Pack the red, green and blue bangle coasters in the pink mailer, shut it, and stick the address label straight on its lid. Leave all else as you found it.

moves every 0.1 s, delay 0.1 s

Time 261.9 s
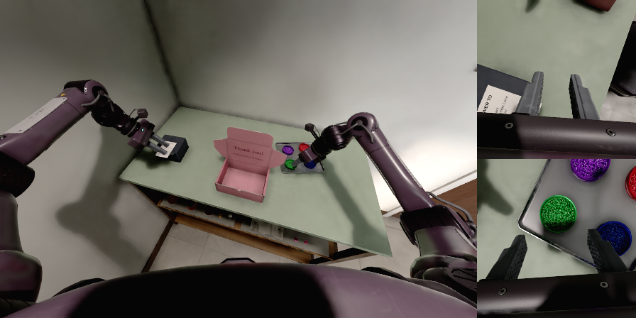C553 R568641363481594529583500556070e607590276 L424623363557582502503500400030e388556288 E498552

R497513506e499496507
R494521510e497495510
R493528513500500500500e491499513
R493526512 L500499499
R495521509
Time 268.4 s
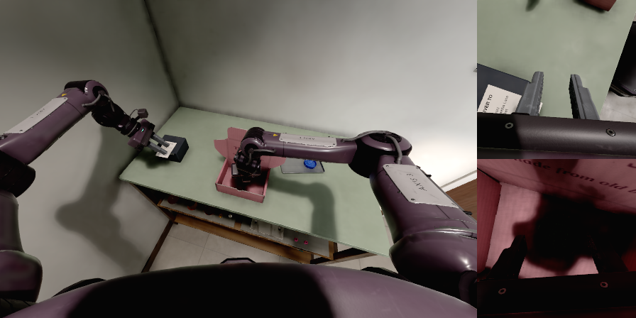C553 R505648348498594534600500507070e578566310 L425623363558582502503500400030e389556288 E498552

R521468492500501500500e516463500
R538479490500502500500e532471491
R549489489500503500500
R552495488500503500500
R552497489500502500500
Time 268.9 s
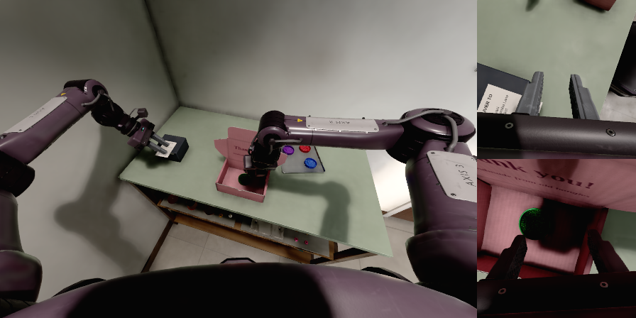C553 R520633344498594534600500504070e591551306 L425622363558582502503500400030e389556288 E498552

R552497490500502500500
R552498492500503500500e538497464
R553499495500503500500e535495462
R553502502500503500500e529497464 Le504499505
R551504508499504500500e523501468
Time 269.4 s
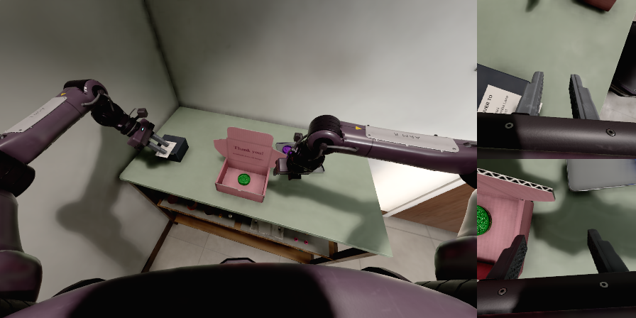C553 R548631340500594534600501499070e614549287 L424621364558582502503500400030e388555288 E498552

R549507516500504499500e516503476
R546511522500503499500
R542512529500503500500
R538513532500503500500
R533513532
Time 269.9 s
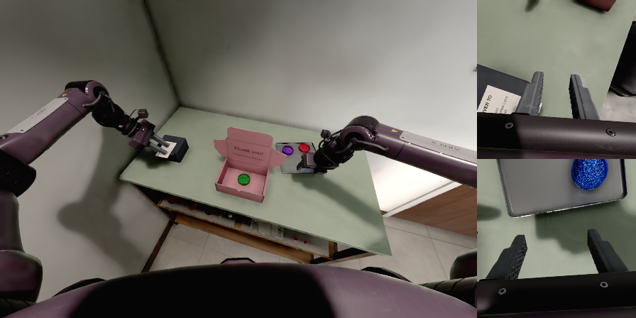C553 R574637350502594534600500493070e622552275 L424623364557582502503500400030e389556289 E498552

R528511529501502500500
R520508521
R512504512500501500500
R506501505
hold
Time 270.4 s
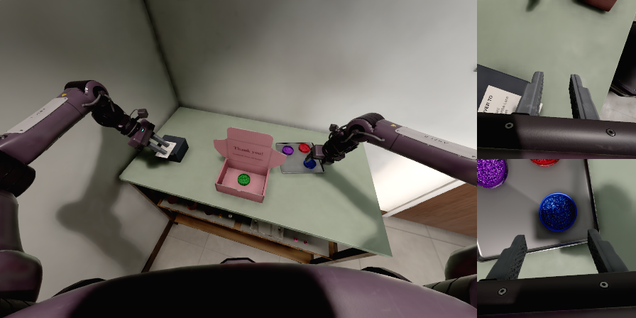C553 R587643364503594533599500490070e620554278 L424623363557582502503500400030e388556288 E498552

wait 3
R499499499
hold
hold
R499499498
hold
R500499499
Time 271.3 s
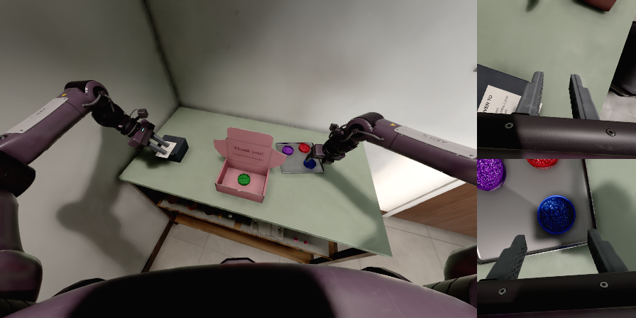C553 R588643364503594533599500490070e619554279 L424623364557582502503500400030e388556288 E498552

R500502501
R500507504
R501515508
R502524514e488507517
R501526515
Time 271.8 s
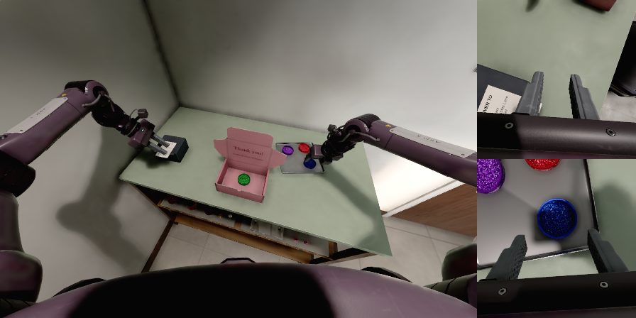C553 R588647367503594533599500490070e618555281 L424623364557582502503500400030e388556288 E498552

R501521512
R500517506
R501513503
R501508501
hold
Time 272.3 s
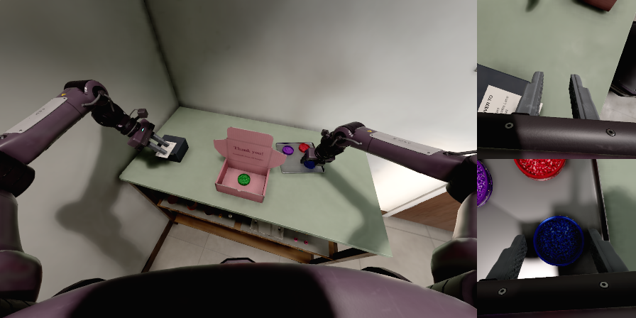C553 R588658372503594533599500490070e613559287 L424623363557582502503500400030e388556288 E498552

hold
R499499500501500500485
hold
hold
hold
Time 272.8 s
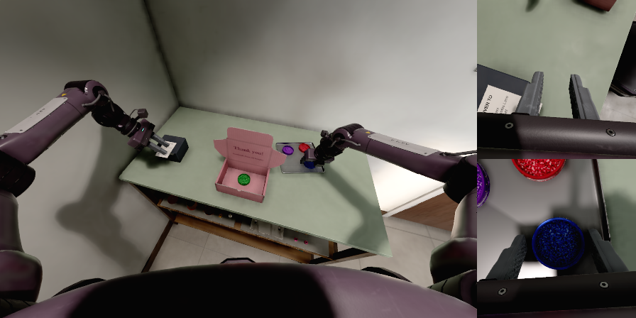C553 R588659373503594534599500489070e613560287 L424623363557582502503500400030e388556288 E498552

hold
hold
R500499498
R500495497500500500496
R500489496
R500480494
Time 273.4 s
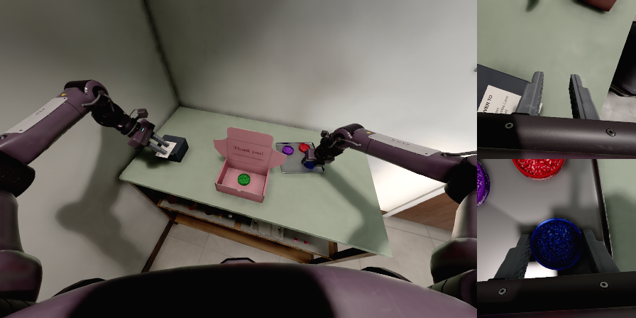C553 R588659372503594534599500490058e613560287 L424623363557582502503500400030e388556288 E498552

R500475493
R499478494
R499485495
R500493497
hold
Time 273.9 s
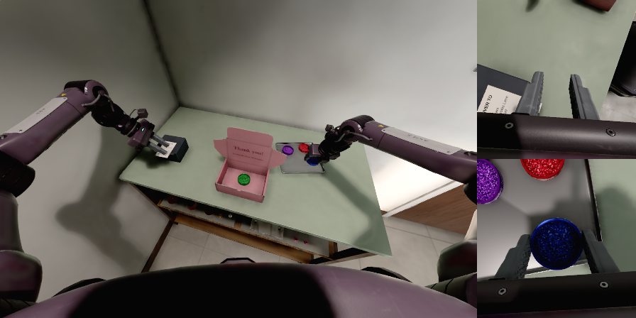C553 R588648370503594534599500490058e616556283 L424623364557582502503500400030e388556288 E498552

hold
hold
R499493498
R497486496
R489479488e502492498
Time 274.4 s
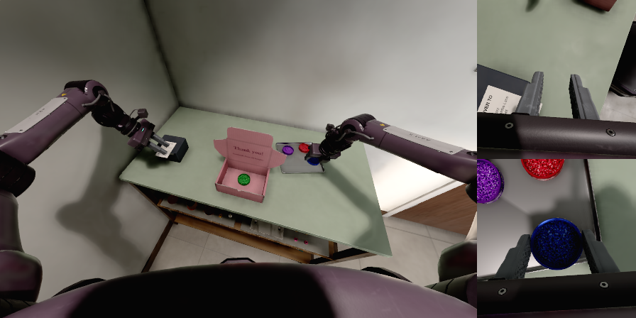C553 R588647370503594534599500490058e617556283 L424623363557582502503500400030e388556288 E498552

R480477478500499500500e505490494
R472479470500498500500
R467483465499497500500
R465484464499497500500
R465485465500497500500
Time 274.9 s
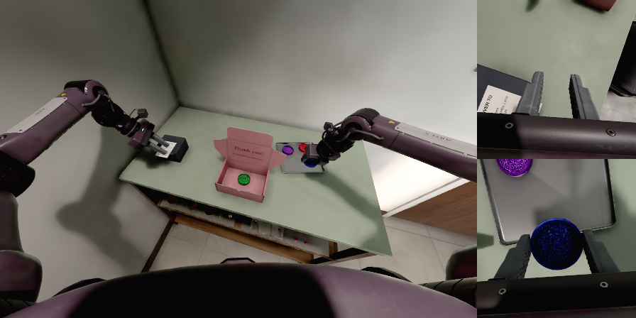C553 R576636358502594534600500492058e620552278 L424623364557582502503500400030e388556288 E498552

R463487466500497500500
R459488469500497500500e490495515
R455491476500497500500e485495525
R452494482499497500500
R449499490499497500500
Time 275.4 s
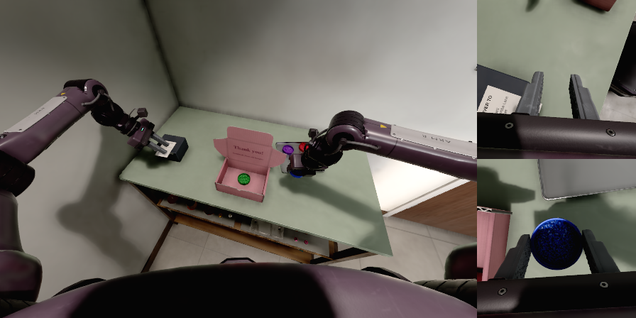C553 R554629341501594535600500498058e617549283 L424622364557582502503500400030e388555289 E498552

R448503497500497500500e463496542
R449506504500497501500e459494538
R451508508500497500500e456501534
R451509511500497500500e455507530
R452510513e454508525
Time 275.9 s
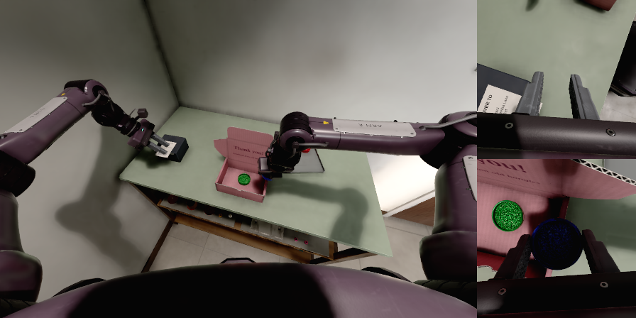C553 R527632341499594534600500503058e597549303 L424623364557582502503500400030e389556288 E498552

R457516513500498501500e459509519
R464523512500497501500
R479530510
R494535508
R502531505501500500500
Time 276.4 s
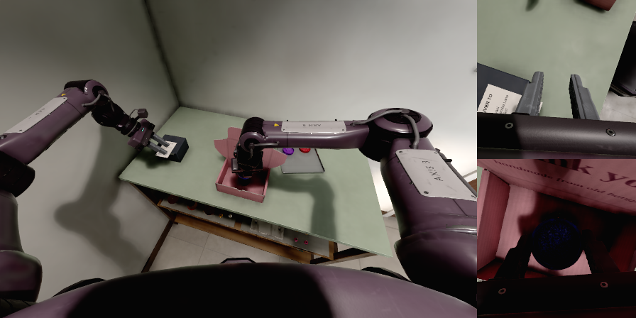C553 R505643348498594533600500507058e577555312 L425623363558582502503500400030e389556288 E498552

R504523502501500500512
R502516500
R501511499
R501506499
hold
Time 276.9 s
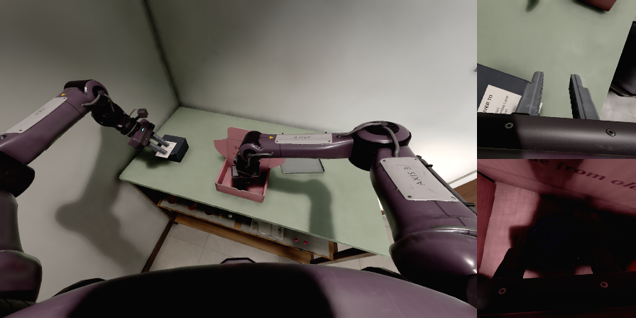C553 R505655349498594534600500507068e575562312 L424623363557582502503500400030e389556288 E498552

R502499499
hold
hold
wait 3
R502499499
hold
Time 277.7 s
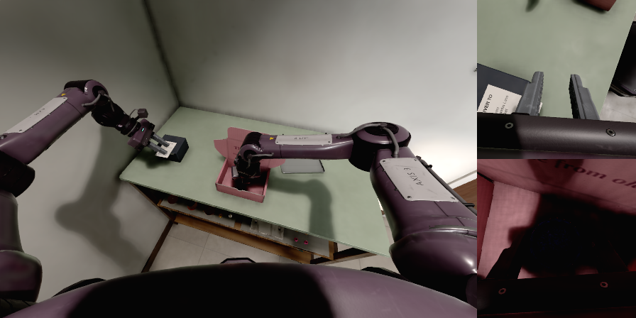C553 R506656349498594534600500507070e575562312 L425623363558582502503500400030e389556288 E498552

hold
hold
R501494498
R500486497
R500474496
R500465495
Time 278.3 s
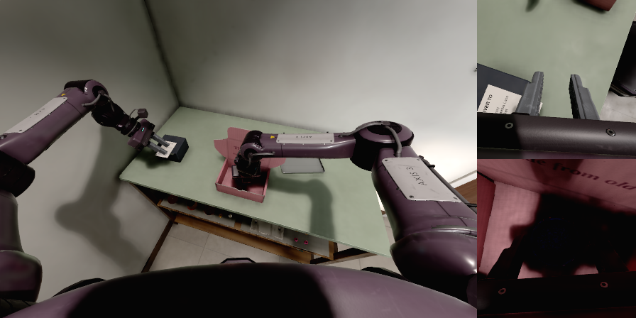C553 R506653349498594534600500507070e576561311 L425623363558582502503500400030e389556288 E498552

R504461493
R510461491
R525470489500501500500e523483493
R541482487500502500500e535479487
R549489485500503500500e540481481
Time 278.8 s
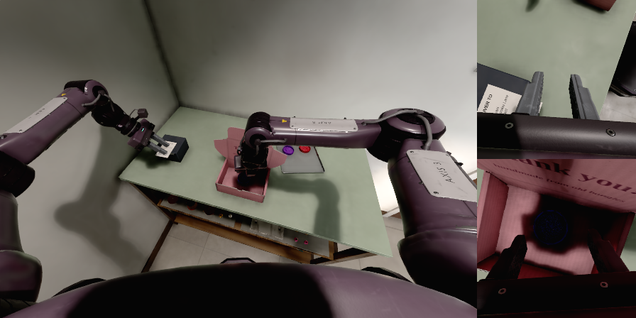C553 R511634345498594534600500507070e583552310 L425623363558582502503500400030e389556288 E498552

R550491484e543491476
R550493485500502500500e543496471
R549494486500502500500e541497467
R550494490500502500500
R551495496500503500500
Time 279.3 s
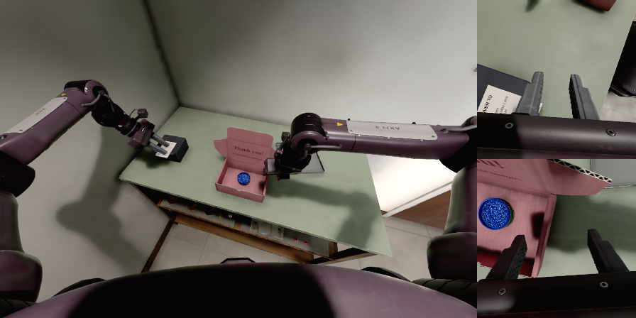C553 R537629338499594534600500503070e607546295 L424623363558582502503500400030e389556288 E498552

R550499506499503500500
R547502516499503500500
R542506527500503499500
R535509535500503499500
R528511539500502500500
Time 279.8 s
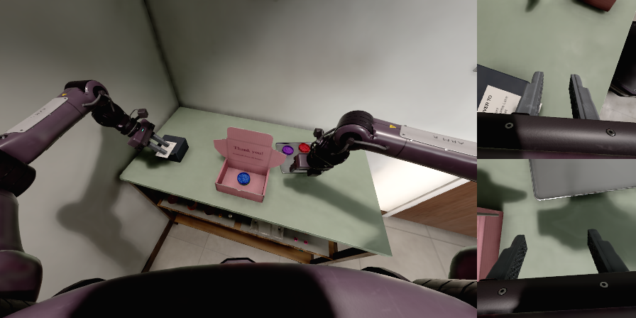C552 R563630344501594534600500497070e620548278 L424623364557582502503500400030e388556289 E498552

R523511543501502500500
R522511544501502500500
R521512543500502500500
R520512543500503500500e481502526
R520512543
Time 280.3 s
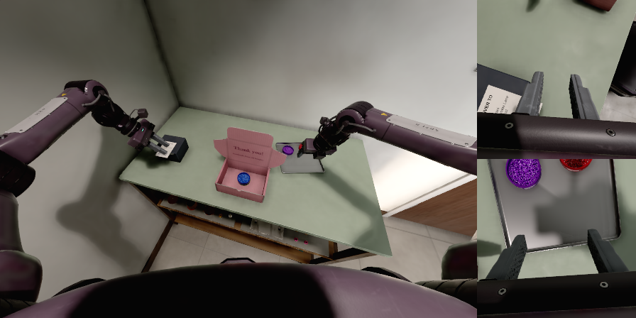C553 R577637368502594533600500493070e616550285 L424623364557582502503500400030e388556288 E498552

R519509541501502499500
R516509535
R511506525501501500500
R507503515501501500500
R503501506
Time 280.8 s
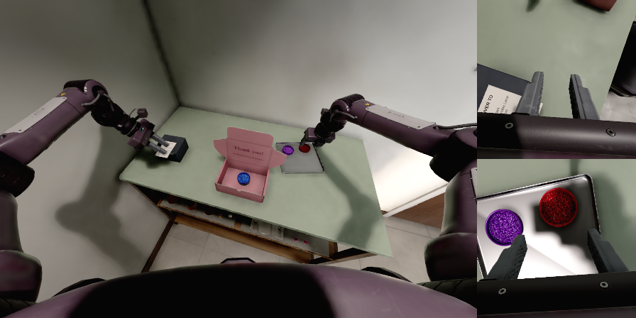C553 R586642388503594533600500490070e605553296 L424622363557582502503500400030e388556288 E498552

hold
R500499498
hold
hold
hold
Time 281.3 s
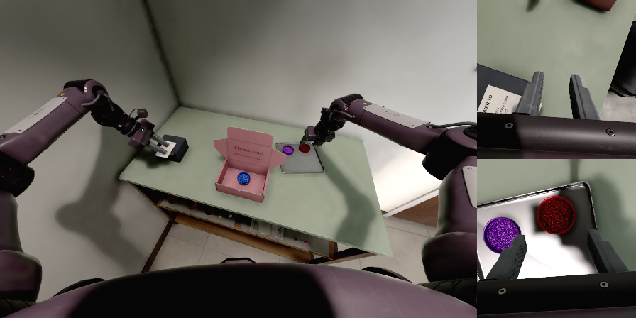C553 R587643390504594534599500490070e604553297 L424622363557582502503500400030e388556288 E498552

hold
R499499499
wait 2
R500499498
hold
R500502500
R501507504
R501515508
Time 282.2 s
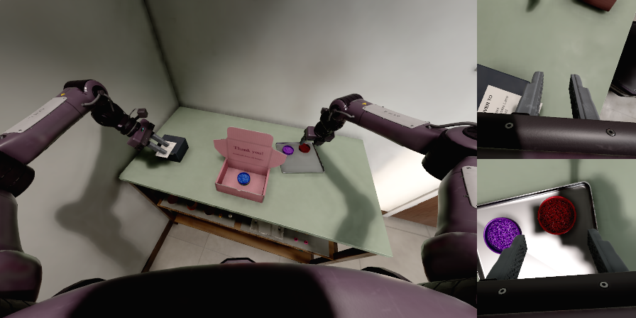C553 R587643390504594534599500489070e603553298 L424622363557582502503500400030e388556288 E498552

R501524513
R502526514
R501522511
R501516507
R501512503
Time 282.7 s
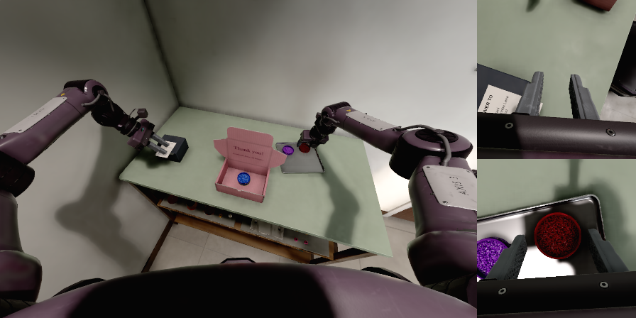C553 R588655397503594533599500490070e593561304 L424623363557582502503500400030e388556288 E498552

R500508500
R500503499
hold
hold
R500499498500500500485
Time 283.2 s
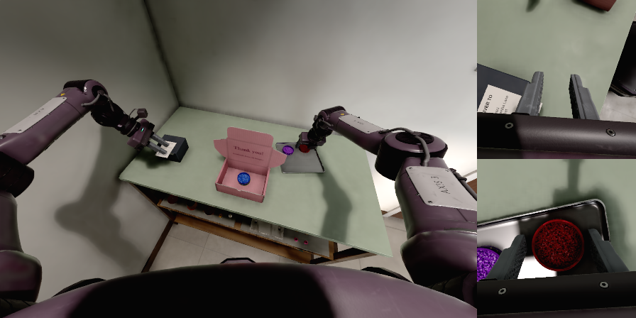C553 R588659399504594534599500490070e589564306 L424622363557582502503500400030e388556288 E498552

hold
L501499498
hold
hold
hold
R500497497
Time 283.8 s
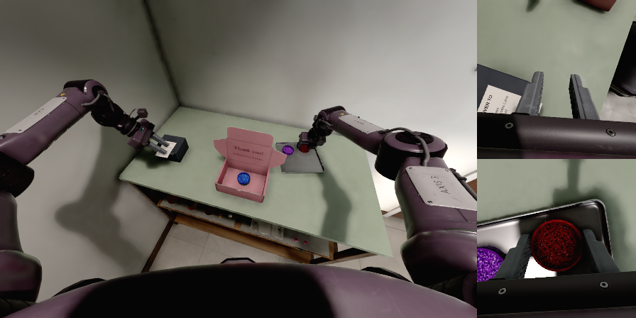C553 R588659399504594534599500490058e589563305 L424622363557582502503500400030e388556288 E498552

R500492496500500500496
R500484494
R500476492e510485498
R500475492
R500482493
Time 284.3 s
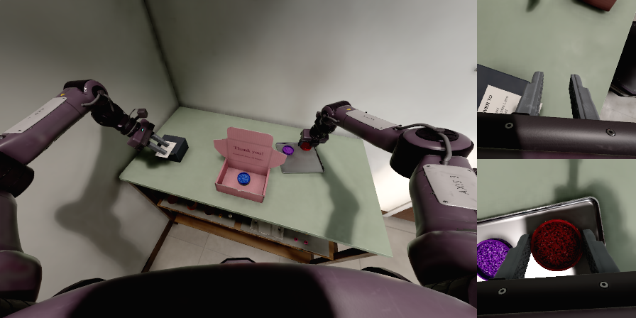C553 R588651397504594534599500490058e594559304 L424622363557582502503500400030e388556288 E498552

R499490496
R500496498
R500498498
R500499498
hold
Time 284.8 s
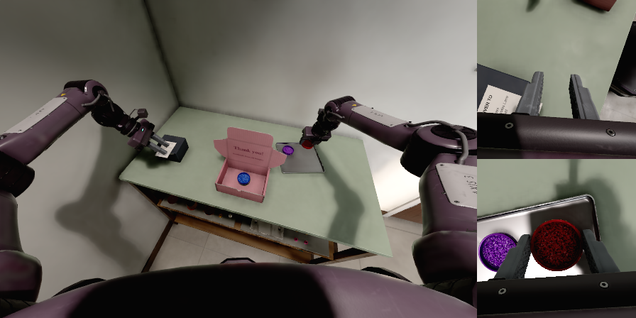C553 R588648395504594534599500490058e597556302 L424623363557582502503500400030e388556288 E498552

R500496498
R499490497
R496484490
R492480479
R487480467500499500500
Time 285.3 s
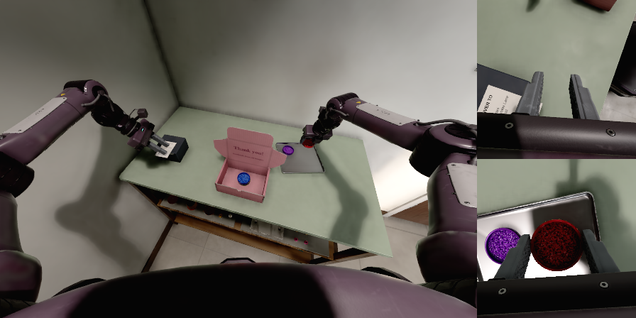C553 R586643392504594534599500490058e600554300 L424623363557582502503500400030e388556288 E498552

R483484458500498500500
R481488454500498501500e522493478
R480489454500498501500e519493479
R479489453499498500500e517496481
R480490453499498500500e514498482
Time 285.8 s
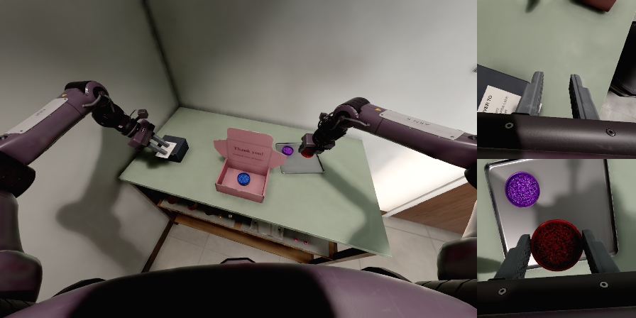C553 R577636370502594534600500493058e614550287 L424623363557582502503500400030e388556288 E498552

R479488454500498500500e511495484
R479489454499498500500
R476490456499497500500
R471491460
R464494466500498500500
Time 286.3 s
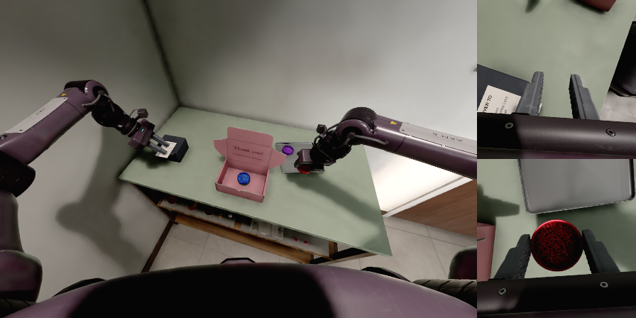C553 R564630346501594534600500497058e620548278 L424623364557582502503500400030e388556288 E498552

R457498475500497500500
R452501486499497500500
R450504496499497500500e466500542
R450507504500497500500e460499541
R451508510
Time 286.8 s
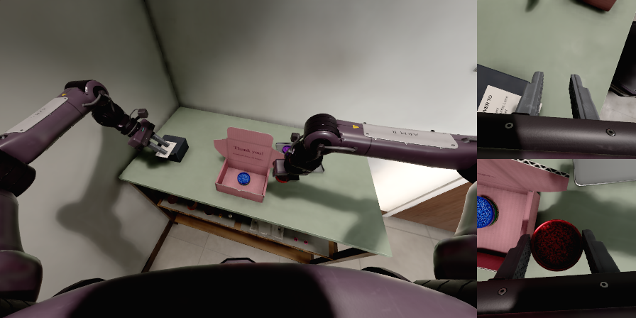C553 R539630337500594534600500502058e610548291 L424623364557582502503500400030e389556288 E498552

R452507512500498501500
R452508512500498501500
R454510513500498501500
R456512513501498500500
R466520512501498500500e463510513
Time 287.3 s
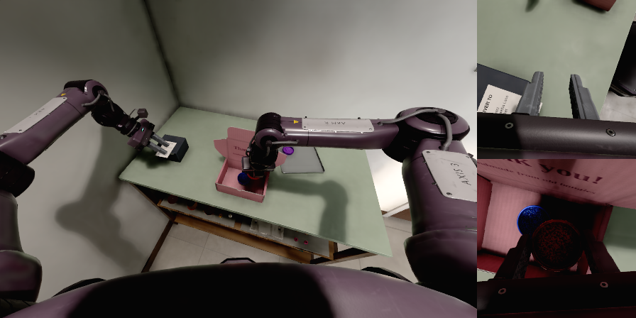C553 R513635345498594533600500506058e587551309 L424623363557582502503500400030e389556288 E498552

R482529511e478514506
R495530508e490514502
R502525504
R503518502500500501512
R502513500
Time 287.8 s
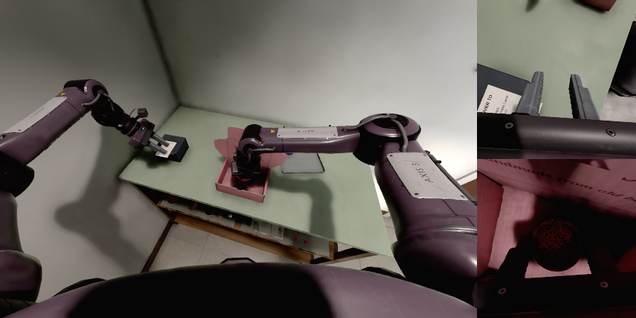C553 R505649349498594534600500507058e576557312 L425622363557582502503500400030e389556288 E498552

R502508499
R501503499
hold
hold
hold
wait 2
